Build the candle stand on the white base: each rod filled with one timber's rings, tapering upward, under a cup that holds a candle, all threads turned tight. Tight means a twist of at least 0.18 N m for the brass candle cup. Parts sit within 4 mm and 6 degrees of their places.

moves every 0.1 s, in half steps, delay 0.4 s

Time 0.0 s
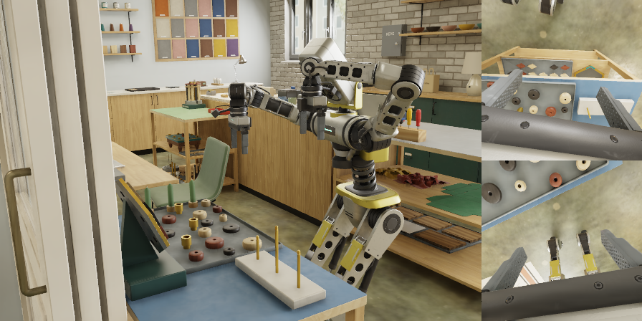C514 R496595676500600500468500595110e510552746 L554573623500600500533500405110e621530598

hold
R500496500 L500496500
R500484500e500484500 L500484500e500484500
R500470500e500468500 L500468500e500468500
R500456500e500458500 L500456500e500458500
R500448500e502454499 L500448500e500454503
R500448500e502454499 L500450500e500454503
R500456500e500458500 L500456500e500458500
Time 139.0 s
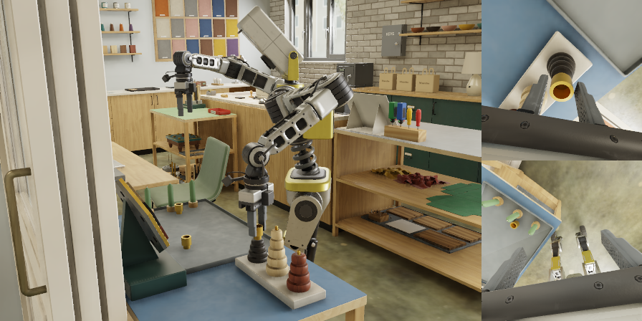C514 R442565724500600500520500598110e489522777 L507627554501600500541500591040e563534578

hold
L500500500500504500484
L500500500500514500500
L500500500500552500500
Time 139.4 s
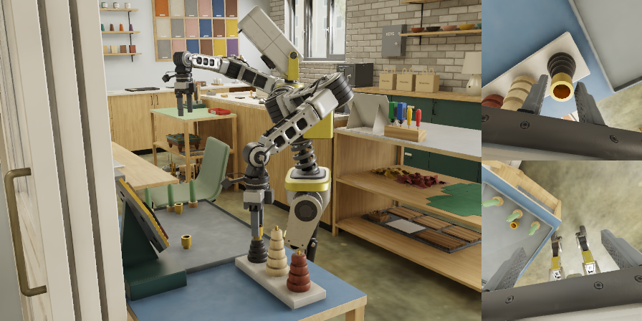C514 R442565724500600500520500598110e489522777 L507627554500600500526500597040e564533578

L500500500500590500500
L500502500500608500500
L500502500500612500500e508512501
L500502500500614500500
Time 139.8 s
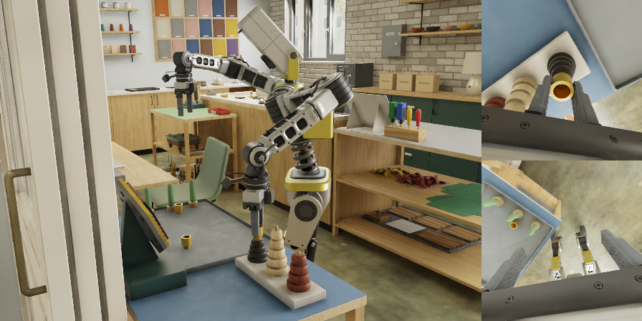C514 R442565724500600500520500598110e489522777 L507627554500600500534500594029e564533578

L500502500500614500500
L500502500500612500500e506510501
L500502500500612500500
L500502500500612500500
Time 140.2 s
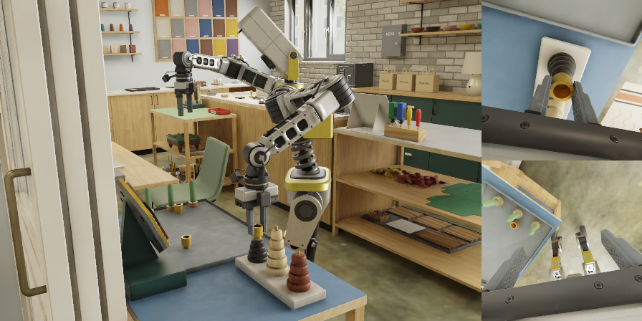C514 R442565724500600500520500598110e489522777 L507627554500600500591500541029e564535578

L500502500500612500500e506510501
L500502500500612500500
L500502500500612500500
L500502500500612500500
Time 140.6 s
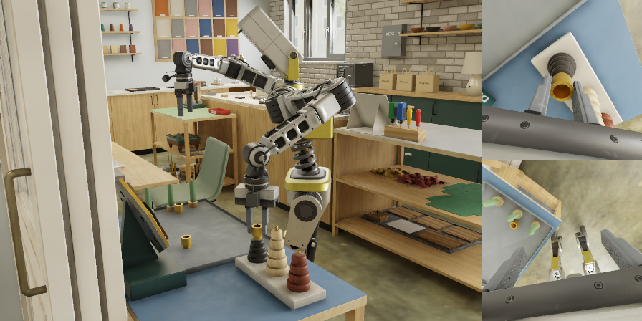C514 R442565724500600500520500598110e489523777 L507627554500600500592500460029e566537578

L500504500500612500500e506510501
L502504499500612500500
L502504499500612500500
L502504499500614500500
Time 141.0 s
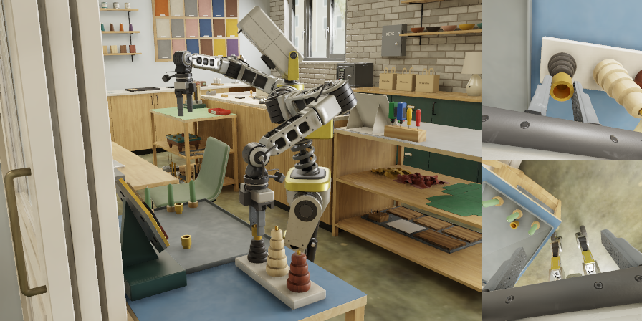C514 R442565724500600500520500598110e489523777 L507627554500600500532500405029e566538579

L502504499500614500500e503508500
L502504499500612500500
L502504499500612500500
L502504499500612500500e503506500
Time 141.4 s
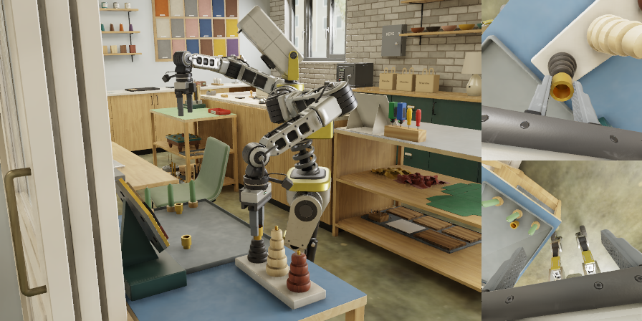C514 R442565724500600500520500598110e489522777 L507627554500600500451500413029e567539579

L502504499500612500500
L500504497500612500500
L500506497500612500500e503506500
L499506498500612500500
